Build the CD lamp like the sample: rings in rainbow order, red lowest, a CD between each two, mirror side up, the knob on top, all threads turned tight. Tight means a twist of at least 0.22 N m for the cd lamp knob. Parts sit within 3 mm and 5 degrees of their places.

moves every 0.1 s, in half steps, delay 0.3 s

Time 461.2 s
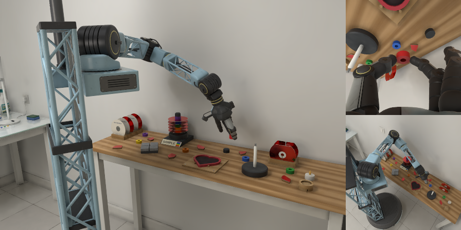C515 R571615589541591508488496599030t500472675i530600674m500526678r470600674e467514662

R543466406498510500500e578500460
R538474415498506500500
R530490435
R519504460
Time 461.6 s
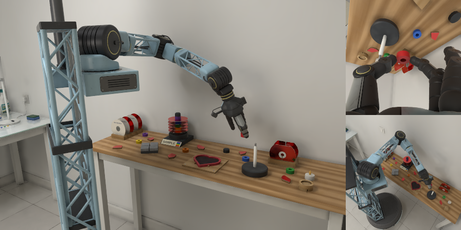C515 R580606569542591504498497600030t500472675i530600674m500526678r470600674e485511655

R509506482
hold
hold
hold
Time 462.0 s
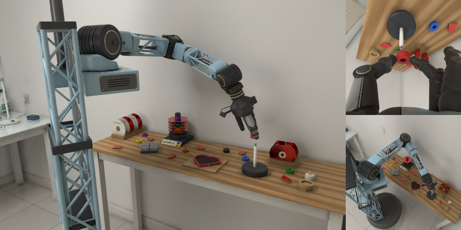C515 R586604555541591503500497600030t500472675i530600674m500526678r470600674e497512648

R502512500
R504524499
R504530499
R502528500
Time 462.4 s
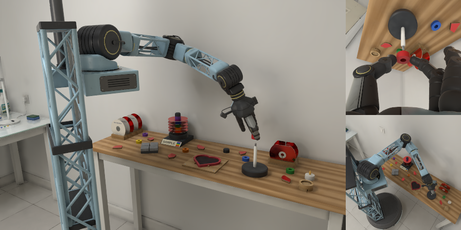C515 R587604554541591502500497600030t500472675i530600674m500526678r470600674e498512648

R500526500
R500526500
R500526500
R500530500
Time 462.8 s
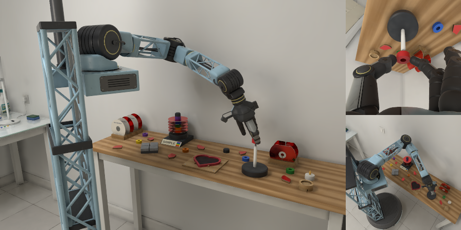C515 R587609554541591502500497600030t500472675i530600674m500526678r470600674e498515647

R500544500e501532494
R500560500e500542492
R500574500e500550490
R500578500e500552488
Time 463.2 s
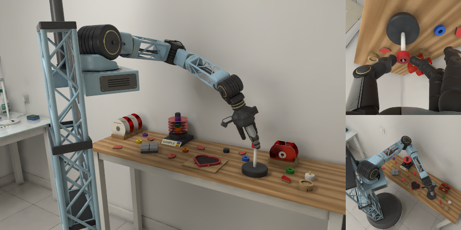C515 R587614554541591502500497600030t500472675i530600674m500526678r470600674e499519646

R498566498e498544490
R500548500e498530492
R500532500502502500500e499522494
R500522500e499516496
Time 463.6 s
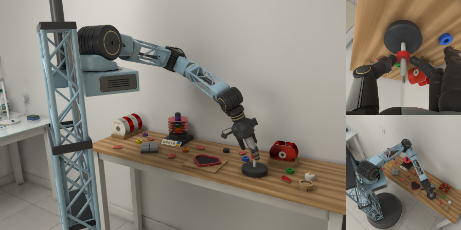C515 R587629554541591502500497600030t500472675i530600674m500526678r470600674e499528644

R500510500500500500500
R500502500
hold
hold
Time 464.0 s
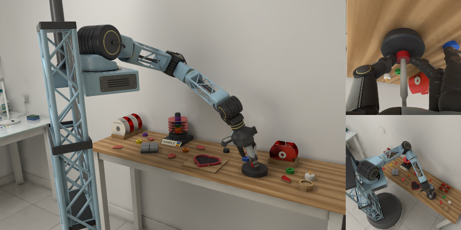C515 R587637554541591503501497600030t500472675i530600674m500526678r470600674e498534643

Rt500504499m500494499
Rt500499500m500499500
Rm500501500
Rt500499500
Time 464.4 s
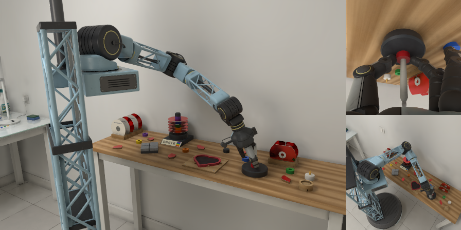C515 R587638554541591502501497600030t500472675i530600674m500526678r470600674e498534643

Rt500499500m500501500
Rt500499500
Rt500497500m500502500
hold
Ri500506497r500506497
Ri500514491m500501500r500514491
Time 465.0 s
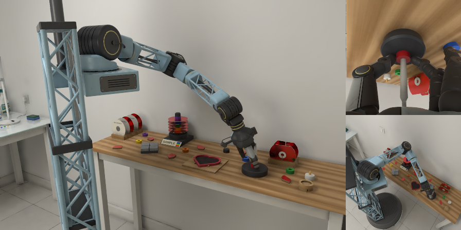C515 R587638554541591502501497600034t500470676i530600674m500528678r470600674e498534643

R500488500t500497500i500517488m500503500r500517488
R498468500t500494500i500515489m500507500r500515489
R489448508t500491500i500511491m500509500r500511491
R471434520502502502500t500489500i500507494m500511500r500507494
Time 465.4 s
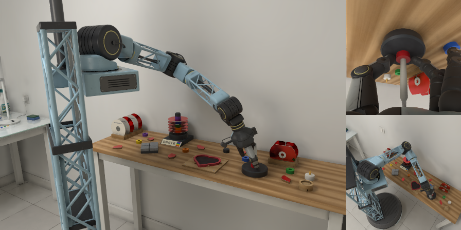C515 R587638554541591502501497600039t500468676i530609669m500530678r470609669e498534643

R450432538505506503500t500488500m500511500
R430438550507510505500t500488500i500505496m500512500r500505496
R420448560508514509500t500488500m500512500
R413456566510520510500t500488500i500503497m500512500r500503497
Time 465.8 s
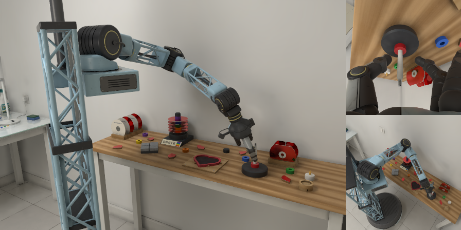C515 R583626557541591503502496600059t500458676i530621661m500540678r470621661e496527646

R411464568513524514500t500488500m500511500
R410468569515530515500t500487500m500511500e438404528
R410472569516534519500t500487500m500511500e441398522
R408474569514536520500t500487500m500512500e440396514
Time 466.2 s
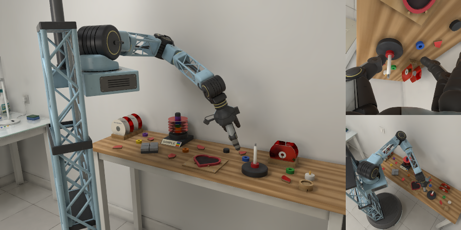C515 R567616570537593505514490599087t500445676i530624657m500555678r470624657e484510656

R410476569512536520500t500488500m500512500e437392510
R408478571510536520500t500490500m500509500e437392502
R408480571508538521500m500505499e436396496
R408482571506538521500e433400493
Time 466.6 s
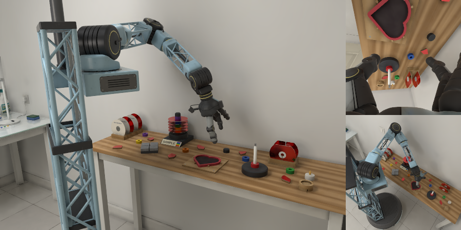C515 R548610584528596507538482591116t500430676i530625657m500569679r470625657e471490661

R408482571504538522500e431406489
R408484571502538520500
R408484571500540518500
R408486571498540519500e434420476
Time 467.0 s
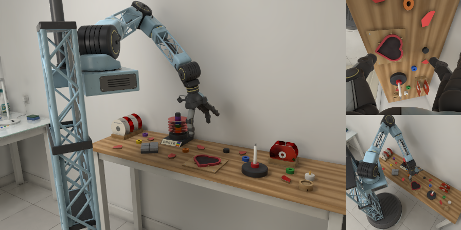C515 R529606599517598506564484576130t500423676i530625657m500575678r470625657e456469661

R411486568495538517500e435434478
R415488566495534515500e435448480
R419488563492534514500e437458482
R420492560492532512500e434470484
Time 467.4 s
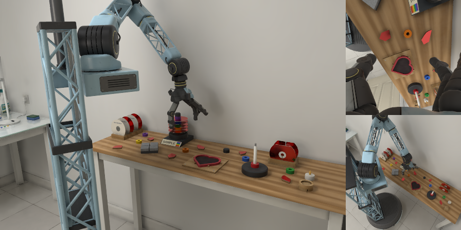C515 R509603613506600502584494554131t500422676i530625657m500576678r470625657e441451657

R424490562490532512500e431480489
R422492560490532510500e427492492
R422492560487532509500e423498493
R420494560487534509500e421506493
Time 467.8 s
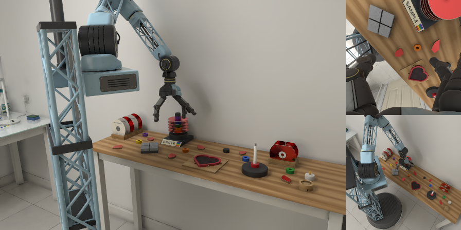C515 R493601626497600497594503533131t500422676i530625657m500576678r470625657e427442654

R419494563485534507500e417512492
R417494563485534507500e417520492
R415494566483536505500e415522492
R413496568480536504500e421530493
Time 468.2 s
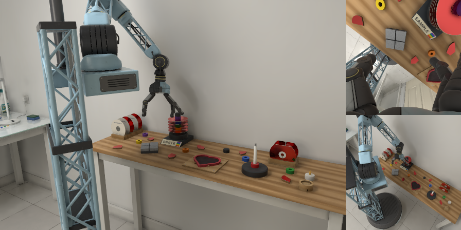C515 R476599639490599489599511508131t500422676i530625657m500576678r470625657e411441652

R410498571478536502500e423532493
R406500571478536500500e427538492
R406500571479534498500e433538491
R408502571479532496500e442540493
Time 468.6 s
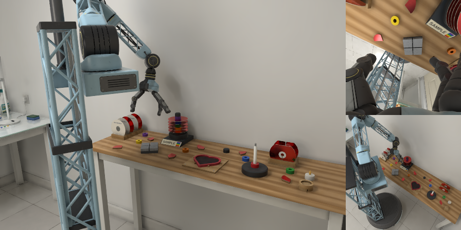C515 R458598653484597480597513481131t500422676i530625657m500576678r470625657e393446650

R408506571481528498500e450538494
R408510569485522497500e456540494
R408516569489516498500e460540496
R409522567491512498500e469538498
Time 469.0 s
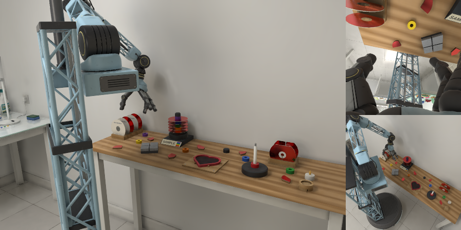C515 R439598668480593469590505457131t500422676i530625657m500576678r470625657e378455648

R416536561496508499500e476542503
R431544552498506500500e483544505
R456546533e494540509
R481538516e500528508
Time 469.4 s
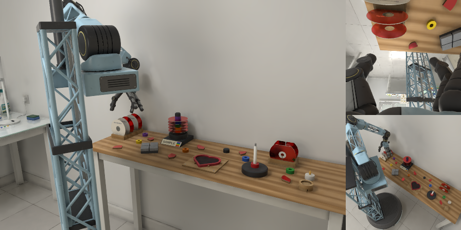C515 R422601680479591464585499448131t500422676i530625657m500576678r470625657e369464647

R497522505
hold
hold
hold
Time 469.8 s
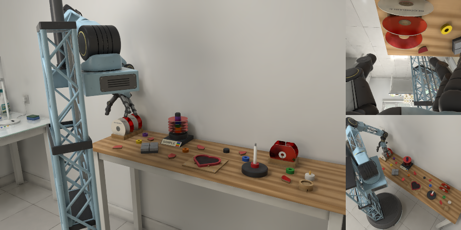C515 R411610688479590463584497446131t500422676i530625657m500576678r470625657e367472648

hold
R504516499
R506534501500498500500
R506558501e507544515
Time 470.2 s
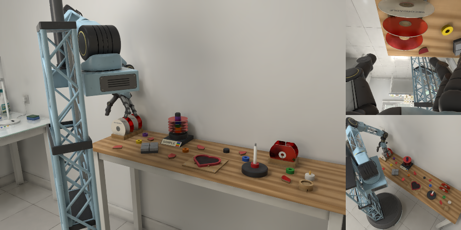C515 R411611689478590463584498446131t500422676i530625657m500576678r470625657e367472649

R506570501e509552517
R504572499502498500500e507554515
R502560500e506544511
R500544500e503534507
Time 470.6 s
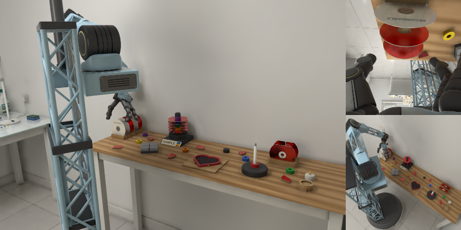C515 R412619689479590463584498447131t500422676i530625657m500576678r470625657e368477651

R500532498
R500516500
hold
hold
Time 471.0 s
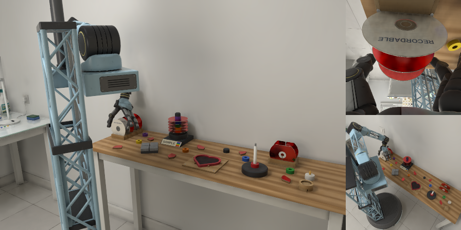C515 R413631689479590463585498447131t500422676i530625657m500576678r470625657e370487653

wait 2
Rt500503500m500498500
Rt500506499m500494500
hold
Rt500503500m500494500
Rt500502500m500495500
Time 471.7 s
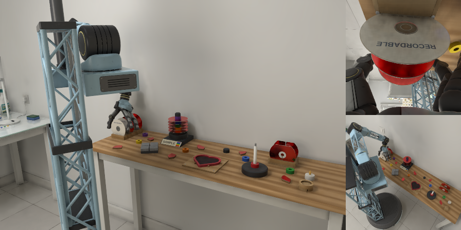C515 R413632689479591464585498447130t500422676i530625657m500575678r470625657e370489654

hold
Rt500501500m500499500
Ri500498502m500496501r500498502
Ri500495504r500495504
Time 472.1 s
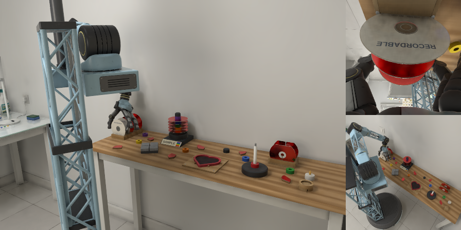C515 R413632689479591464585498447118t500427676i530625657m500569678r470625657e370489654

Rt500502501i500493505m500494501r500493505
Ri500494505r500494505
Rm500496500
Ri500498502r500498502
hold
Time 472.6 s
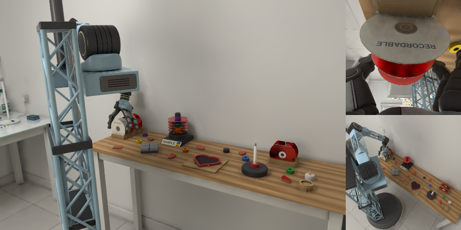C515 R413632689479591464585498447117t500427676i530619662m500567678r470619662e370489654

Re520482508
Re542464516
Re555456520
Re556456517
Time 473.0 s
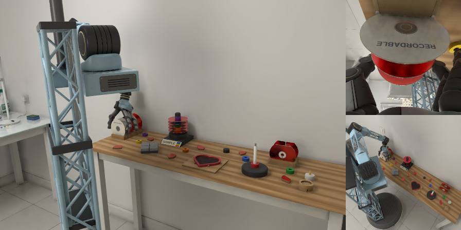C515 R413632689479591463585498447117t500426676i530617664m500566678r470617664e370489654

R500498500e558460517
Re558464515
Re556468514
Re558472513
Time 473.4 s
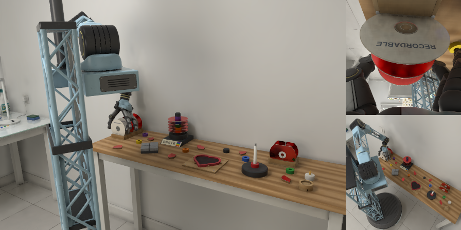C515 R413632689479591463585498447117t500426676i530616664m500566678r470616664e380480657

Re560474513
Re559476511
R502498500e559478509
Re559482509
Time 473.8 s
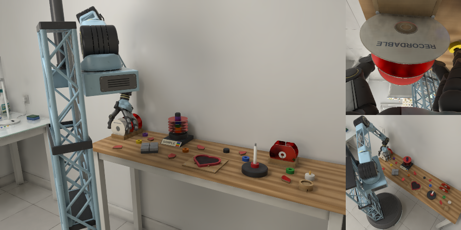C515 R413632689479591463585498447117t500426676i530616664m500566678r470616664e391473660

Re558482507
Re556488507
Re556490505
Re556492505
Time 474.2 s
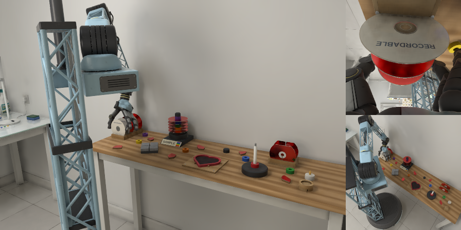C515 R413632689479591463585498447117t500427676i530616664m500566678r470616664e404469662

R500494500e549490503
R500484500e528484499
R500474500
R498466500
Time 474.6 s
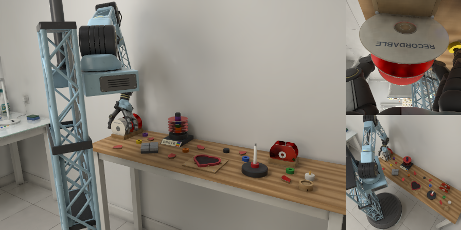C515 R413632689479591463585498447117t500427676i530616664m500566678r470616664e415466663

R500464498
R504458497
R509458492
R521468484
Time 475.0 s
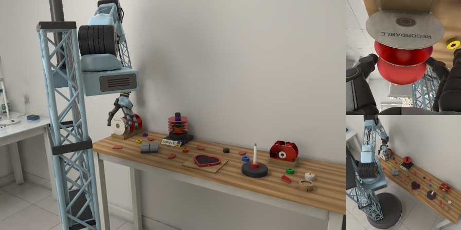C515 R413627689479591464585499447117t500427676i530616664m500566678r470616664e418462662

R539480470500502500500
R561486456502506498500
R578486442505508495500
R587486432509512494500
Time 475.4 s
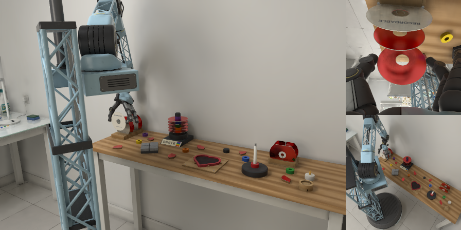C515 R415620687479591464585499447117t500427676i530616664m500566678r470616664e419455659

R590488429513518491500
R592490429516522487500
R590490429517524482500
R584490431517528482500
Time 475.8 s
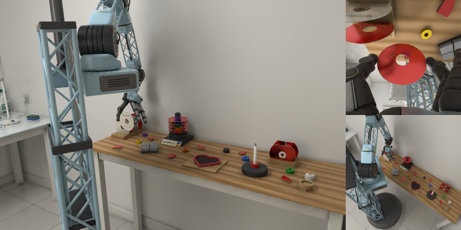C515 R431617674479593470581499441117t500427676i530616664m500566678r470616664e429446656

R581490433517528480500
R579492436516528478500
R577492436516528478500
R577492436516530478500
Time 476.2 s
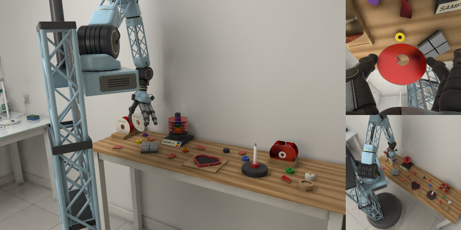C515 R450615660486598485568499427117t500427676i530616664m500566678r470616664e442436649

R581492437514530477500
R579494438511530475500
R576496438511528475500e580500462
R578496438511528475500
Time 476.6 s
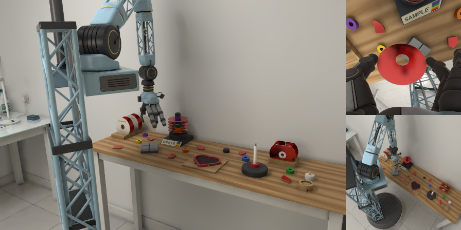C515 R464614649498600497554499416117t500427676i530616664m500566678r470616664e460429641

R579494436509528474500
R578494438507530474500
R574496439505530473500
R576498440505530473500
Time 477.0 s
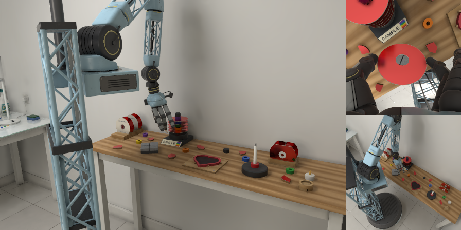C515 R483613634517598505532499405117t500427676i530616664m500566678r470616664e478429632

R578498440503528473500e524526506
R578496440502528471500e518528511
R576496440501530471500e515532513
R576498440499530472500e513534516
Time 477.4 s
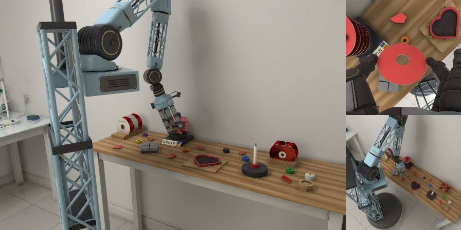C515 R499611622536593503511499401117t500427676i530616664m500566678r470616664e488432628

R578498440497530472500e512538518
R578498440495530473500e508540521
R579498444495530473500e508542521
R579500444492528471500e509546525
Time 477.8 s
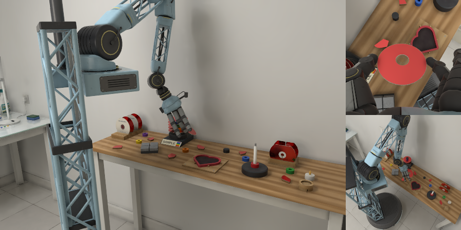C515 R516610609553585494490499400117t500427676i530616664m500566678r470616664e492437629

R580500441490528471500e512548522
R581500443491530473500e509548523
R581500443489530474500e512550520
R581500443487530474500e516552517
